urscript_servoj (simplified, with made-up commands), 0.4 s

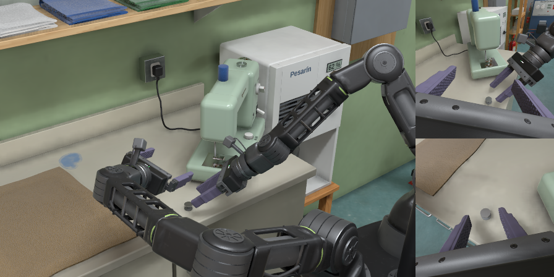R joints -27 39 15 116 59 -21 105, 513 193 50, 56 49 -67, 66 -75 0, 55. L joints -78 -49 -87 102 1 61 77, 496 301 198, 44 -84 -33, -89 -36 -28, 110. Torso joints 527. Camera -505 941 935, 69 -53 -49, -60 -80 1
right: servoj([-0.4649, 0.6751, 0.2679, 2.0205, 1.0224, -0.3605, 1.8333])
right: rq_move(127)
left: servoj([-1.3527, -0.8594, -1.5115, 1.7814, 0.0260, 1.0687, 1.3492])
left: rq_move(0)
set_torso([0.527])

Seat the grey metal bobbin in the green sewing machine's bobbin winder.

right: servoj([-0.4556, 0.7974, 0.2693, 1.9094, 0.9793, -0.3746, 1.8476])
left: servoj([-1.3514, -0.8594, -1.5103, 1.7827, 0.0264, 1.0689, 1.3489])
